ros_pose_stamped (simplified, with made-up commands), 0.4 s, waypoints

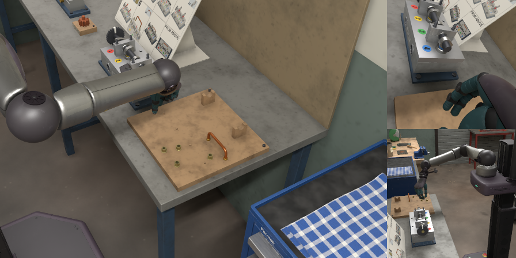R 469 -153 90, -13 11 -99, 65 76 0, 23, tips 15 28 124, 24 66 125, 7 66 125, -10 40 66, -21 39 59. Base. Camera -12 -1066 971, 41 60 -69, 84 -53 3
pose: {position: {x: 0.4692, y: -0.1534, z: 0.0897}, orientation: {x: -0.347, y: -0.934, z: -0.030, w: 0.080}}
gripper: {position: 0.0229}
thumb: {thumb_x: 0.0149, thumb_y: 0.0278, thumb_z: 0.1244}
index: {index_x: 0.0236, index_y: 0.0657, index_z: 0.1254}
middle: {middle_x: 0.0065, middle_y: 0.0655, middle_z: 0.1252}
ring: {ring_x: -0.0098, ring_y: 0.0402, ring_z: 0.0658}
little: {little_x: -0.0212, little_y: 0.0389, little_z: 0.0592}
base: {forward: 0.0000, left: 0.0000, turn_left: 0.000}

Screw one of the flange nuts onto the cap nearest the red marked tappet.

pose: {position: {x: 0.4397, y: -0.2529, z: 0.0402}, orientation: {x: -0.119, y: -0.993, z: 0.001, w: 0.000}}
gripper: {position: 0.0228}
thumb: {thumb_x: 0.0148, thumb_y: 0.0278, thumb_z: 0.1246}
index: {index_x: 0.0236, index_y: 0.0656, index_z: 0.1256}
middle: {middle_x: 0.0066, middle_y: 0.0654, middle_z: 0.1254}
ring: {ring_x: -0.0099, ring_y: 0.0402, ring_z: 0.0651}
little: {little_x: -0.0210, little_y: 0.0389, little_z: 0.0589}
